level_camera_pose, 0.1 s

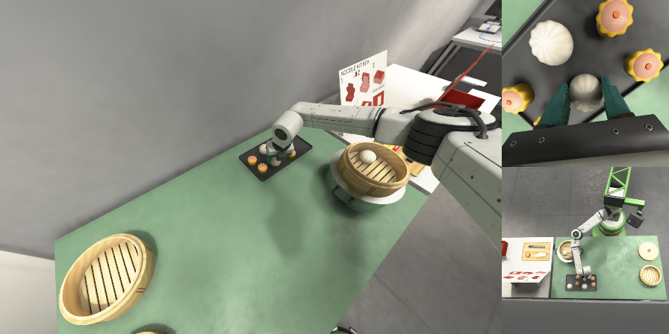R 106 553 472, -3 97 24, 99 0 13, 48. Base. Head -24 52. Camera 577, 0 79 61, 100 0 0
R527638368497597524599500513048 B500500500 E500500

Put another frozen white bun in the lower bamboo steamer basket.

R527638368497597524599500513046 E501500
